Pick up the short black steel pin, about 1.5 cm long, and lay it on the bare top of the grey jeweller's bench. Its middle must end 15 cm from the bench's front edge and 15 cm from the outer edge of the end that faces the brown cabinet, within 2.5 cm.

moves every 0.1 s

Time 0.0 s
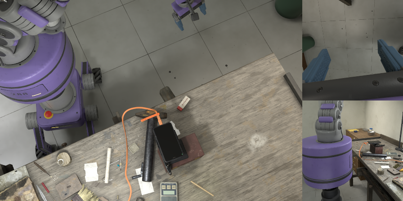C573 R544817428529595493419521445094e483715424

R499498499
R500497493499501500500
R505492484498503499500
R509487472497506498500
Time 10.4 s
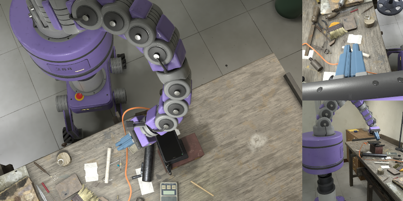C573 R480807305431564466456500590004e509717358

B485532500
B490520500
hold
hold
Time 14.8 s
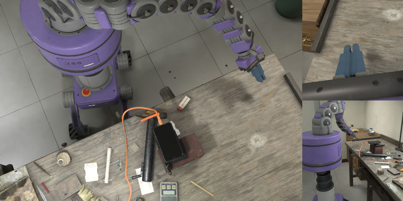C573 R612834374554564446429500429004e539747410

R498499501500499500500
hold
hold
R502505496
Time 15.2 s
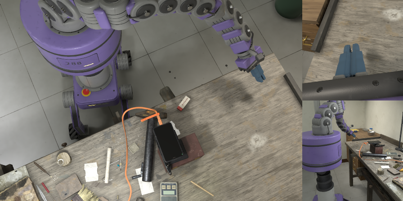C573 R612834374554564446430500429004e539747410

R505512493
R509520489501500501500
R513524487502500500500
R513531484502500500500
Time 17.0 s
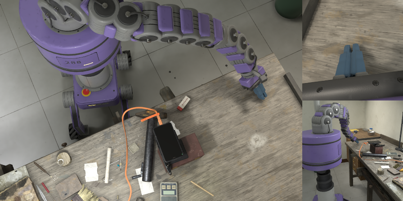C573 R620858365553567448429500429004e545772396

hold
R498498500
hold
hold
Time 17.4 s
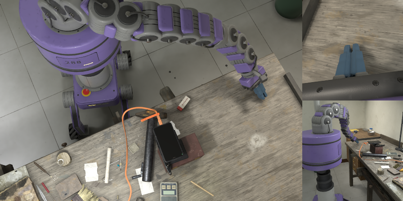C573 R620858364553567448429500429004e545772396

R499500501
R499500501500500500518e504504503
Re505502504
hold
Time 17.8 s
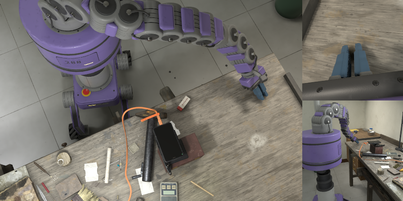C573 R620858364553567448429500429017e545772397

hold
hold
hold
R498494502
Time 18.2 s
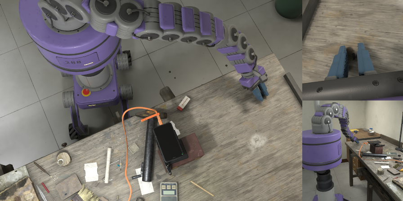C573 R620858365553567448429500429022e546772397

R497487503
R494478505500500499508
R491471508
R490464513499500499526
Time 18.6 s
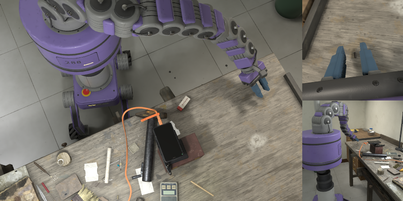C573 R618849367554566448430501429034e544763399

R486461517
R485462517499500499522
R485468514
R490474511499501500510
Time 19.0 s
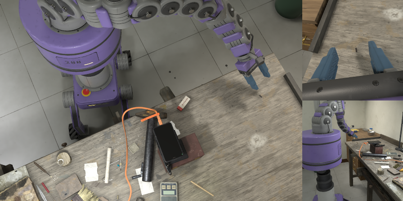C573 R611835373555565447430501428065e540747408

R493481509499501500500
R495489506
R498494503
hold
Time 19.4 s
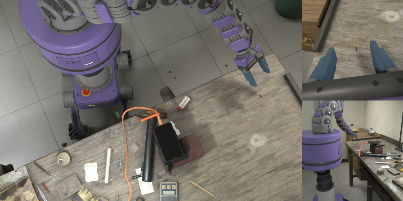C573 R610831374555564446430500429066e539742412

hold
hold
hold
hold
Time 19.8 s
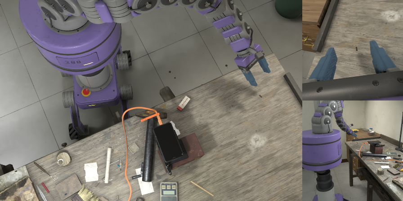C573 R610831374554564446430500429066e539742413

hold
hold
hold
hold
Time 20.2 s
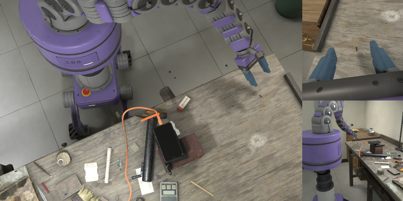C573 R610831374554564446430500429066e539742413

done
